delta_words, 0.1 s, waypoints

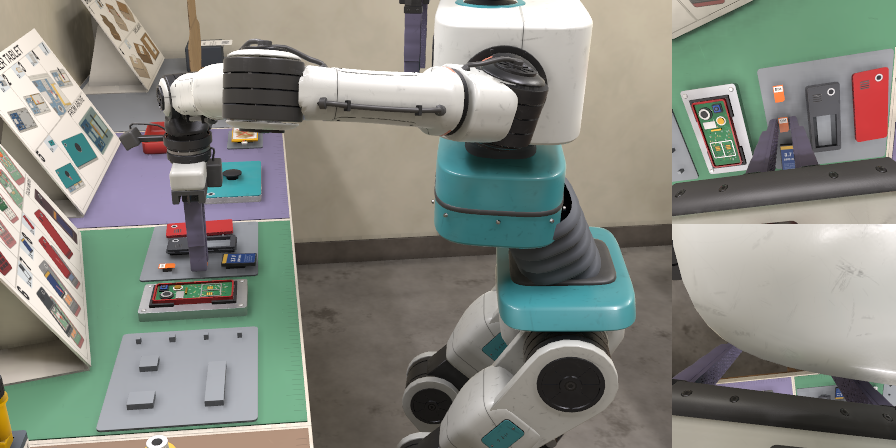R 129 312 1308, 0 100 0, -17 0 -99, 128. L -219 548 1085, 0 100 0, -9 0 100, 20. Base. Camera 1371, -1 41 91, 100 1 0

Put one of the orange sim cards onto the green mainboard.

L right 0 cw 1 close 7
